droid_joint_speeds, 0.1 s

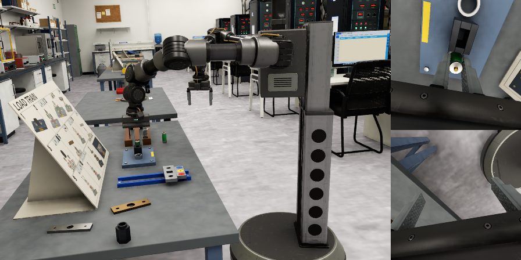R joints 104 42 -111 122 -75 3 87, 445 -280 881, 0 1 -100, -99 15 0, 110. L joints 96 19 -122 64 -65 17 64, 643 266 816, 1 2 -100, 96 29 2, 19. Torso joints 679. Base. Camera 185 1666 1242, 14 -96 -25, -99 -14 -5

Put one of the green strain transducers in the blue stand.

[0.03, -0.06, -0.39, -0.01, 0.34, -0.16, -0.10, 0.36, -0.01, -0.01, 0.00, -0.02, 0.01, 0.00, 0.00, 0.71, 0.007, 0.000, 0.000, 0.00]
